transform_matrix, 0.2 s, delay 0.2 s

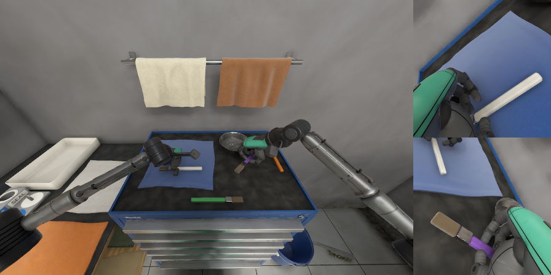R 482 -167 164, 1 0 -100, 70 71 1, 3, tips 18 33 106, 18 58 108, 6 44 65, -10 42 57, -22 42 52. L 481 118 123, 1 0 -100, -100 1 -1, 15, tips 17 -26 107, 17 -68 108, 6 -43 74, -10 -40 66, -21 -39 60. Base. Head 0 36. Camera 100 0 579, 79 0 -61, 0 -100 0
right matrix: -0.713 0.701 0.005 0.482 0.701 0.713 0.002 -0.167 -0.002 0.005 -1.000 0.164; gripper: 0.003; thumb: 0.018 0.033 0.106; index: 0.018 0.058 0.108; middle: 0.006 0.044 0.065; ring: -0.010 0.042 0.057; little: -0.022 0.042 0.052
left matrix: -0.014 -1.000 0.010 0.481 -1.000 0.013 -0.002 0.118 0.002 -0.010 -1.000 0.123; gripper: 0.015; thumb: 0.017 -0.026 0.107; index: 0.017 -0.068 0.108; middle: 0.006 -0.043 0.074; ring: -0.010 -0.040 0.066; little: -0.021 -0.039 0.060
base: 0.000 0.000 0.000
head: -0.001 0.629

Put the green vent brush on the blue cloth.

right gripper: 0.000; thumb: 0.017 0.035 0.105; index: 0.019 0.053 0.105; middle: 0.006 0.045 0.065; ring: -0.011 0.042 0.057; little: -0.021 0.042 0.052
left matrix: -0.014 -1.000 0.008 0.453 -1.000 0.014 -0.002 0.085 0.001 -0.008 -1.000 0.145; middle: 0.006 -0.044 0.073
head: -0.003 0.629
